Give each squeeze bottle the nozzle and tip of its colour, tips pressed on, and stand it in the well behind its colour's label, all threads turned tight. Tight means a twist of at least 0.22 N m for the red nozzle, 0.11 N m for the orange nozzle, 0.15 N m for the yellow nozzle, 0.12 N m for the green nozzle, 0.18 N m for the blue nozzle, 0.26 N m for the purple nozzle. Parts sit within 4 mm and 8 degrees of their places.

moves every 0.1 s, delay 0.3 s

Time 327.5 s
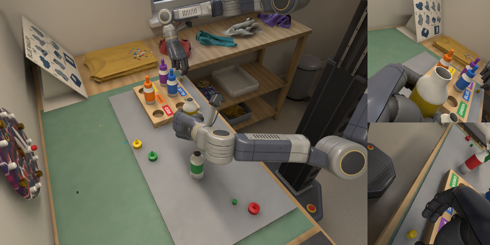C545 R493664498500600500546500411037t516520624i524573625m506573625r490540566l479539560e551603530 L505635392527550582595499469017t515472623i523441625m506438625r490457556l478458551e594623340

L515486496500515500500
L507494498
L503498499500502499500t500490498i499505499m500506498
Lt500492499i500504499m500505498e497494499
hold
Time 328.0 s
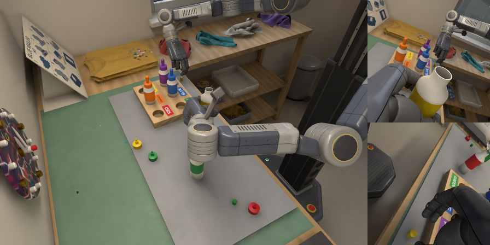C545 R493664498500600500546500411037t516520624i524573625m506573625r490540566l479539560e552603530 L518624388558550564574500432017t515471623i523441625m506438625r490457556l478458551e583610340

Lt501491498
Li499504499
hold
hold
L503499499
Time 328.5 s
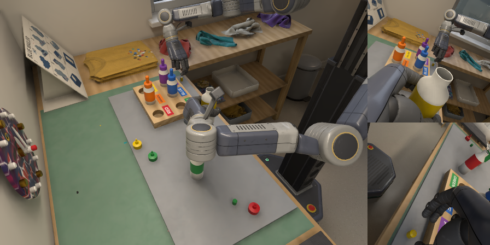C545 R493664498500600500546500411037t516520624i524573625m506573625r490540566l479539560e552603530 L518624387559550563573500432018t515472624i524441625m506437625r490457556l478458551e582609339

L504499499
hold
hold
hold
R502508500t499505500i500496500m500495500
